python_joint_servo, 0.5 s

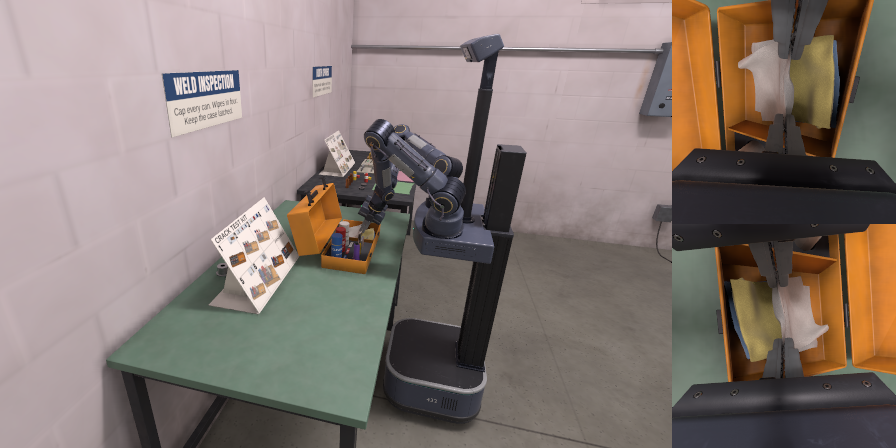R joints 34 61 42 129 -131 36 16, 409 -70 80, 37 38 -85, 92 1 40, 2. L joints -14 55 14 124 -117 36 42, 407 19 81, 40 -10 -91, -91 0 -40, 2. Torso joints 594. Base. Camera 129 1594 804, 23 -89 -40, -97 -26 2
right.servo_j([0.588, 1.062, 0.739, 2.258, -2.290, 0.630, 0.282])
right.gripper.move(0.002)
left.servo_j([-0.242, 0.959, 0.247, 2.163, -2.044, 0.625, 0.725])
left.gripper.move(0.002)
torso.move(0.594)
base.move(0.000, 0.000, 0.000)

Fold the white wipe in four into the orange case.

right.servo_j([0.578, 1.067, 0.715, 2.266, -2.238, 0.612, 0.269])
right.gripper.move(0.003)
left.servo_j([-0.241, 0.970, 0.240, 2.165, -1.980, 0.582, 0.681])
left.gripper.move(0.003)
